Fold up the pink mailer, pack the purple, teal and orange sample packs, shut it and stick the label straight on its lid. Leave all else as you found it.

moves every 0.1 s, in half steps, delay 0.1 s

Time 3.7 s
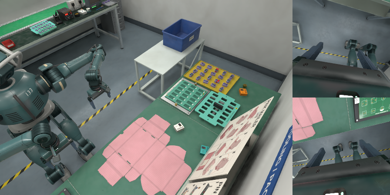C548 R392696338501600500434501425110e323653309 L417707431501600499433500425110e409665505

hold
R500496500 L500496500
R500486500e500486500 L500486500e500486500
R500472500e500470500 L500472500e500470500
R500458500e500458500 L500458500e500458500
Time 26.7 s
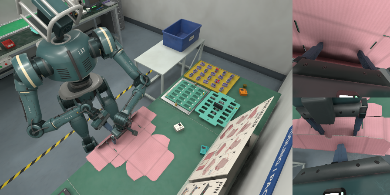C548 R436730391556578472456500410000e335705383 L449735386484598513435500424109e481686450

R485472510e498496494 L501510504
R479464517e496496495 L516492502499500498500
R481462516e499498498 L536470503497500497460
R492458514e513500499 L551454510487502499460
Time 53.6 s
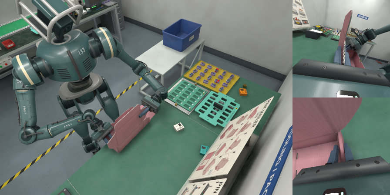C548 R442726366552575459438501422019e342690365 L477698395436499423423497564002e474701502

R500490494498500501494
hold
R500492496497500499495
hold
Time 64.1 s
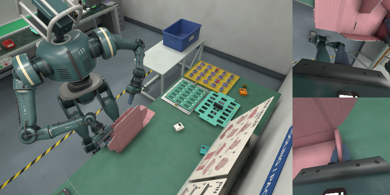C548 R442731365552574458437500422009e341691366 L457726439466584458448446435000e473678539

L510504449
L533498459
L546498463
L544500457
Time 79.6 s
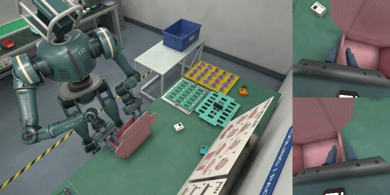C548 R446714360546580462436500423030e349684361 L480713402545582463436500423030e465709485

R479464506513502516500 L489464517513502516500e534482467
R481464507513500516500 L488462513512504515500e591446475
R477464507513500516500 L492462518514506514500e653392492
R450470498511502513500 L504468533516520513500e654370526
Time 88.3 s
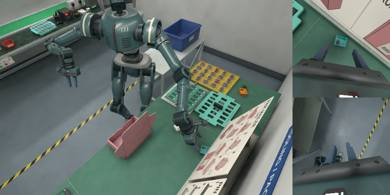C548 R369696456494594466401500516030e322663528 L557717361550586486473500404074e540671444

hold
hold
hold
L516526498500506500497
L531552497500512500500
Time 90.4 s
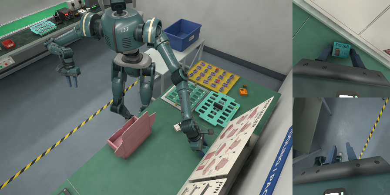C548 R369696456494594466401500516030e322663529 L566733359549586483467500406059e536673443

L500500500
hold
L500500500500500500497
hold
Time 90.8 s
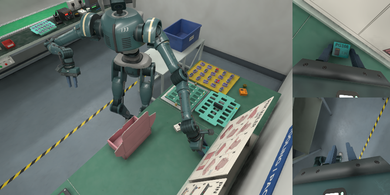C548 R369696456494594466401500516030e322663529 L566733359549586483467500406056e536673442

L500500500500500500497
hold
L500500500500500500497
hold
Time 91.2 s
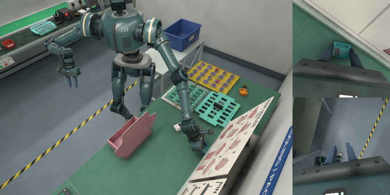C548 R369696456494594466401500516030e322663529 L566733359549586483467500406050e536673442

L500496500
L500482500
L500466500e521488505
L493448503
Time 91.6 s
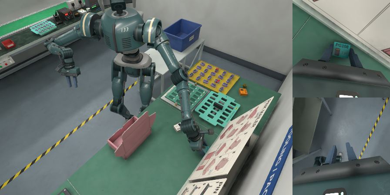C548 R369696456494594466401500516030e322663529 L566731359549586483467500406049e537673443

L485438506
L479434508
L481438507
L487458505
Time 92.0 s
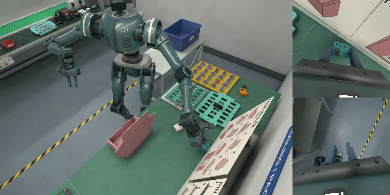C548 R369696456494594466401500516030e322663528 L563719360549586483467500406049e542670444

hold
hold
hold
hold
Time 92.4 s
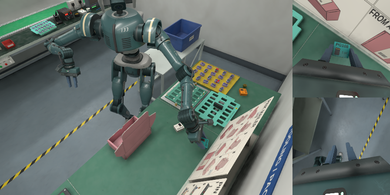C548 R369696456494594466401500516030e322663528 L562714361549586483467500406049e544669445

hold
L469478529500502500500
L438456561500504500500
L426442580500506500500
L426444580500506500500
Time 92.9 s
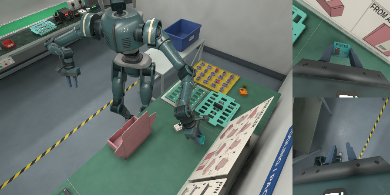C548 R369696456494594466401500516030e322663528 L556710366548586482465500406049e548671449

L423448577502504499500
L421450574503504501500e510498509
L421450567501506502500e519468499
L424454564500506500500e530428488
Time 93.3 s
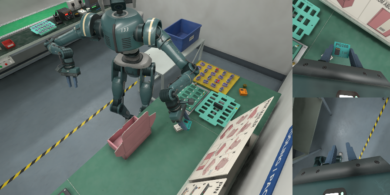C548 R369696456494594466401500516030e322663528 L539698382548586480461500408049e553672453

L420458563502506499500e525404477
L415462563503506501500e510402470
L407464560503506501500e487408460
L403468555503508501500e467418455
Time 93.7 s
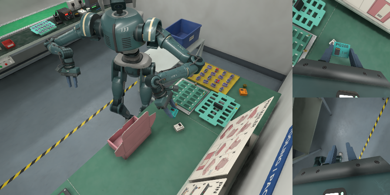C548 R369696456494594466401500516030e322663529 L522689395547585477456499410049e557655449

L396474547502510499500e451434450
L390484536500510500500e432450447
L383500520500512500500e416460445
Re500498500 L383516498501512502500e405462449
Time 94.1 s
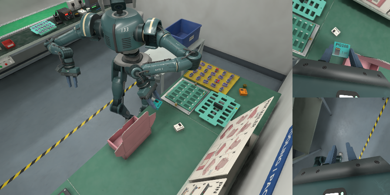C548 R369696456494594466401500516030e322663528 L500684404545585474450500413049e547641439

L392532476501512502500e404462458
L402546459500512500500e403462467
L416558443500512500500e406484474
L428564429501512502500e420514482
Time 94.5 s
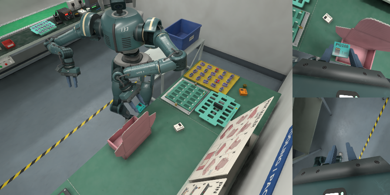C548 R369696456494594466401500516030e322662529 L477690400543585470443500418049e527633430

L437570421501512502500e428534487
L447574420498510501500e426540492
L461558438498508501500
L482528470
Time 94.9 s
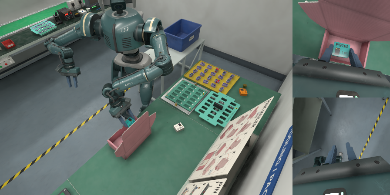C548 R369696456494594466401500516030e322662529 L463706383540585467436501423049e507640426

L499506492
hold
hold
L509514490
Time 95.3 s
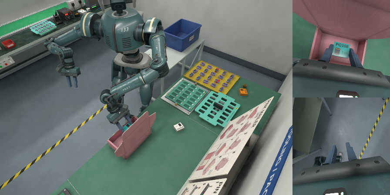C548 R369696456494594466401500516030e322662529 L462708381540586467435500424049e507640426

L527534476
L541550467
L541552463
L530556473
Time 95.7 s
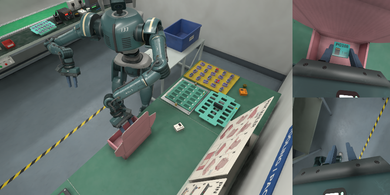C548 R369696456494594466401500516030e322662529 L466714377540586467435500424049e509643427

L514564486
L501562497
L498550501
L501534502e490512502
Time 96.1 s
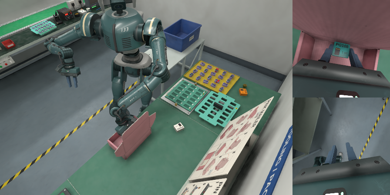C548 R369696456494594466401500516030e322662529 L470726373540586467435500424049e508651427

L501526502
L500514500
L498508501501502502509
hold
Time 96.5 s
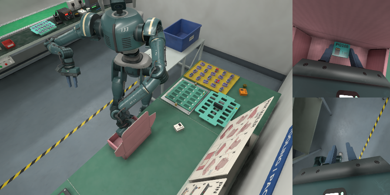C548 R369696456494594466401500516030e322662529 L470731374540585466435500424049e506653428

L500506500
hold
hold
hold
